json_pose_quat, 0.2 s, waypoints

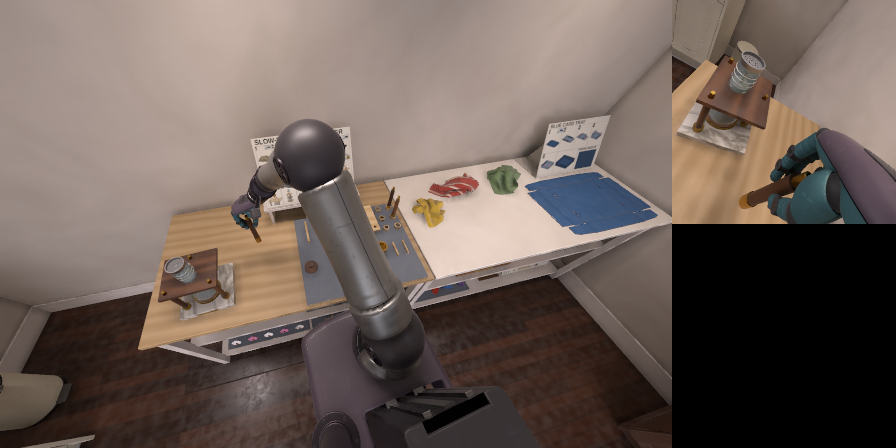R 559 266 285, 2 0 -100, 33 94 1, 12, tips 15 32 125, 24 58 126, 7 60 126, -10 40 63, -22 39 57. Base. Camera 13 131 919, 57 -19 -80, -32 -95 0
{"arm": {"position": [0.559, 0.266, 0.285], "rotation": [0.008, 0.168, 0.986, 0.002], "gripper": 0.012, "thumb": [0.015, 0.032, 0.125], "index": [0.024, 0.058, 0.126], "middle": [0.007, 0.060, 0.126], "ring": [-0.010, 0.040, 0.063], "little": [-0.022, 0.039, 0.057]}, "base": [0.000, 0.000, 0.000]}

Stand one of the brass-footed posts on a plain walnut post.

{"arm": {"position": [0.560, 0.337, 0.297], "rotation": [0.010, 0.132, 0.991, 0.006], "gripper": 0.000, "thumb": [0.016, 0.036, 0.124], "index": [0.024, 0.056, 0.125], "middle": [0.007, 0.059, 0.125], "little": [-0.021, 0.039, 0.057]}}
